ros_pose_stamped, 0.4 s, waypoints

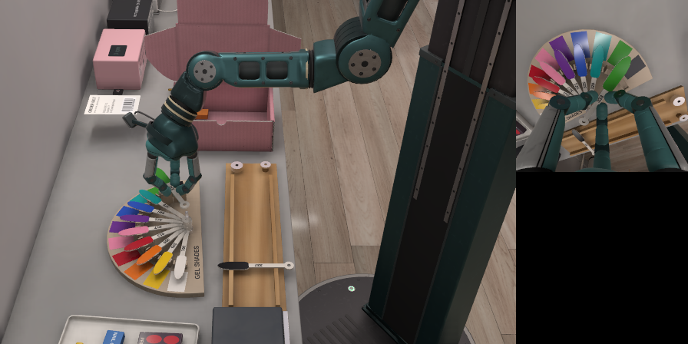R 440 -217 85, 2 -1 -100, -100 3 -2, 11, tips 0 -16 153, 12 7 152, -10 6 152. Base. Camera 869 624 897, -46 -62 -64, -82 58 3
pose: {position: {x: 0.4404, y: -0.2167, z: 0.0854}, orientation: {x: -0.696, y: 0.718, z: -0.011, w: 0.004}}
gripper: {position: 0.0108}
thumb: {thumb_x: 0.0000, thumb_y: -0.0159, thumb_z: 0.1528}
index: {index_x: 0.0116, index_y: 0.0067, index_z: 0.1519}
middle: {middle_x: -0.0102, middle_y: 0.0059, middle_z: 0.1518}
base: {forward: 0.0000, left: 0.0000, turn_left: 0.000}

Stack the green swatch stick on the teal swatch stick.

pose: {position: {x: 0.4411, y: -0.2171, z: 0.0782}, orientation: {x: -0.694, y: 0.720, z: -0.008, w: 0.003}}
gripper: {position: 0.0000}
thumb: {thumb_x: 0.0000, thumb_y: -0.0121, thumb_z: 0.1510}
index: {index_x: 0.0106, index_y: 0.0037, index_z: 0.1509}
middle: {middle_x: -0.0092, middle_y: 0.0029, middle_z: 0.1508}
base: {forward: 0.0001, left: 0.0000, turn_left: 0.000}
